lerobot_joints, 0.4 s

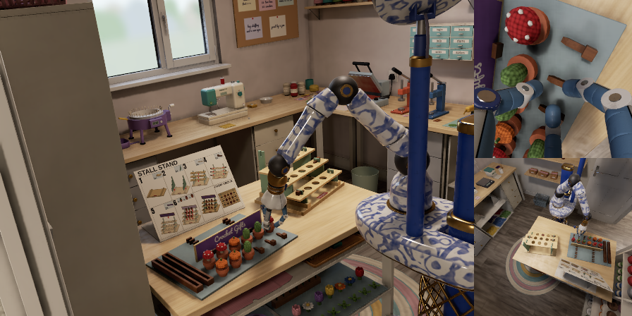R joints -43 35 17 107 -37 34 -91, 366 397 886, 26 4 -97, -97 5 -26, 25, tips 0 -21 146, 18 10 147, -17 10 147. Torso joints 537. Base. Camera -791 1256 1661, 79 -51 -33, -57 -82 -10
{"j1.pos": -42.9, "j2.pos": 34.8, "j3.pos": 17.0, "j4.pos": 107.0, "j5.pos": -37.5, "j6.pos": 34.4, "j7.pos": -90.7, "grip.pos": 17, "thumb_x.pos": 0.0, "thumb_y.pos": -20.6, "thumb_z.pos": 146.1, "index_x.pos": 17.7, "index_y.pos": 10.0, "index_z.pos": 146.7, "middle_x.pos": -17.3, "middle_y.pos": 10.1, "middle_z.pos": 146.6, "t1.pos": 536.6, "forward.pos": 0.0, "left.pos": 0.0, "turn_left.pos": 0.0}

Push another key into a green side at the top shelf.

{"j1.pos": -48.3, "j2.pos": 38.2, "j3.pos": 15.4, "j4.pos": 108.0, "j5.pos": -43.5, "j6.pos": 32.1, "j7.pos": -88.8, "grip.pos": 17, "thumb_x.pos": 0.0, "thumb_y.pos": -20.0, "thumb_z.pos": 145.7, "index_x.pos": 17.8, "index_y.pos": 10.3, "index_z.pos": 146.7, "middle_x.pos": -17.6, "middle_y.pos": 10.4, "middle_z.pos": 146.8, "t1.pos": 536.7, "forward.pos": 0.0, "left.pos": -0.2, "turn_left.pos": 0.0}
